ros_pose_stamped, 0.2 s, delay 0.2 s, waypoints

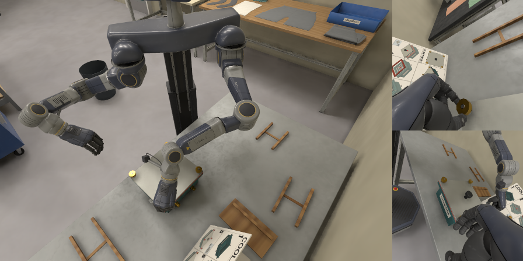R 267 -434 242, 0 -1 -100, 26 97 -1, 40, tips 15 19 124, 21 74 126, 4 74 125, -13 75 122, -28 76 109. L 536 -181 124, 1 1 -100, -85 53 0, 7, tips 14 -32 123, 15 -63 126, 6 -45 63, -10 -42 56, -22 -42 51. Base. Camera 857 -86 916, -64 10 -76, 22 97 -5
right_pose: {position: {x: 0.2671, y: -0.4336, z: 0.2422}, orientation: {x: -0.132, y: -0.991, z: 0.003, w: 0.000}}
right_gripper: {position: 0.0397}
right_thumb: {thumb_x: 0.0150, thumb_y: 0.0192, thumb_z: 0.1244}
right_index: {index_x: 0.0213, index_y: 0.0742, index_z: 0.1256}
right_middle: {middle_x: 0.0043, middle_y: 0.0736, middle_z: 0.1254}
right_ring: {ring_x: -0.0130, ring_y: 0.0747, ring_z: 0.1220}
right_little: {little_x: -0.0276, little_y: 0.0761, little_z: 0.1093}
left_pose: {position: {x: 0.5358, y: -0.1808, z: 0.1239}, orientation: {x: -0.486, y: 0.874, z: 0.003, w: 0.008}}
left_gripper: {position: 0.0070}
left_thumb: {thumb_x: 0.0142, thumb_y: -0.0321, thumb_z: 0.1233}
left_index: {index_x: 0.0151, index_y: -0.0632, index_z: 0.1255}
left_middle: {middle_x: 0.0063, middle_y: -0.0451, middle_z: 0.0630}
left_ring: {ring_x: -0.0097, ring_y: -0.0424, ring_z: 0.0559}
left_little: {little_x: -0.0220, little_y: -0.0417, little_z: 0.0510}
base: {forward: 0.0000, left: 0.0000, turn_left: 0.000}

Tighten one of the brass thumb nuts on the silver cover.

right_pose: {position: {x: 0.2667, y: -0.4350, z: 0.2418}, orientation: {x: -0.132, y: -0.991, z: 0.003, w: 0.000}}
right_gripper: {position: 0.0398}
right_thumb: {thumb_x: 0.0152, thumb_y: 0.0190, thumb_z: 0.1244}
right_index: {index_x: 0.0213, index_y: 0.0737, index_z: 0.1256}
right_middle: {middle_x: 0.0043, middle_y: 0.0735, middle_z: 0.1253}
right_little: {little_x: -0.0280, little_y: 0.0766, little_z: 0.1093}
left_pose: {position: {x: 0.5270, y: -0.1914, z: 0.1241}, orientation: {x: -0.449, y: 0.894, z: 0.001, w: 0.002}}
left_gripper: {position: 0.0000}
left_thumb: {thumb_x: 0.0213, thumb_y: -0.0608, thumb_z: 0.1110}
left_index: {index_x: 0.0216, index_y: -0.0296, index_z: 0.1089}
left_middle: {middle_x: 0.0062, middle_y: -0.0446, middle_z: 0.0630}
left_ring: {ring_x: -0.0099, ring_y: -0.0419, ring_z: 0.0562}
left_little: {little_x: -0.0213, little_y: -0.0409, little_z: 0.0517}
base: {forward: 0.0002, left: -0.0001, turn_left: 0.000}
